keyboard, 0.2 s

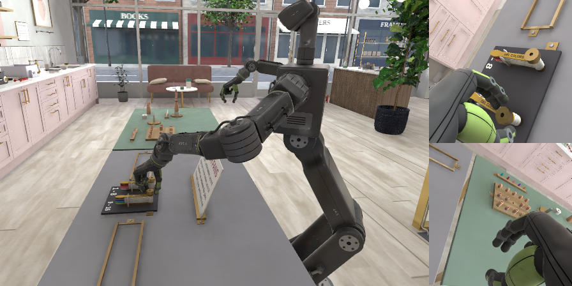R 90 294 1625, 0 100 1, -98 -1 17, 33, tips 15 23 124, 24 70 126, 6 71 125, -10 40 66, -22 39 60. L -220 496 934, 0 100 -1, 88 -1 -48, 33, tips 15 -23 124, 24 -71 126, 7 -71 125, -10 -40 66, -21 -39 60. Base. Camera 561, 1 32 95, 100 -2 0

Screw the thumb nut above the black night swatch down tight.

L> q17 x1
